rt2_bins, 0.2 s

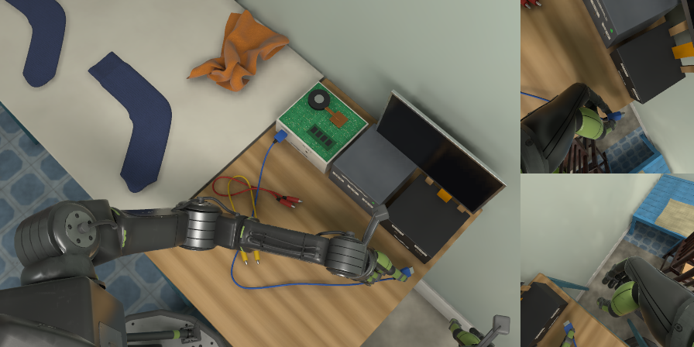R 693 -2 178, 6 63 -78, 73 -56 -39, 26, tips 15 26 124, 21 67 125, 4 67 126, -12 68 122, -28 70 109. L 626 134 77, 73 -46 -50, 20 -56 80, 1, tips 16 -35 124, 16 -57 125, 7 -44 65, -10 -42 58, -22 -41 52. Base. Camera 301 -54 1294, 6 35 -93, 98 -17 0

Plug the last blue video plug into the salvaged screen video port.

0 128 128 128 128 128 128 186 128 128 128 128 128 128 128 128 128 128 128 128 128 128 128 128 128 126 103 122 142 254 128 128 128 128 128 128 128 128 128 128 128 128 128 128 128 128 128 128
